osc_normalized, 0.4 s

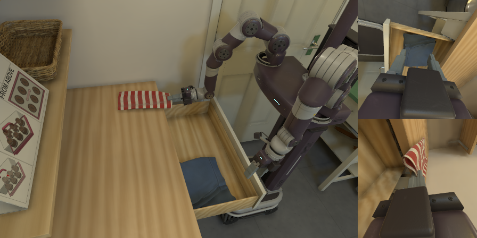R 533 -289 853, 97 -13 -21, 20 -3 98, 3. L 329 301 942, 31 3 -95, 95 9 31, 59. Base. Camera 804 700 1755, -22 -66 -72, -97 25 7

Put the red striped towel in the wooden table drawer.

[0.003, 0.024, 0.187, 0.008, 0.140, -0.028, 0.94, 0.000, 0.000, 0.000, 0.000, 0.000, 0.000, -0.25, 0.000, 0.000, 0.000]
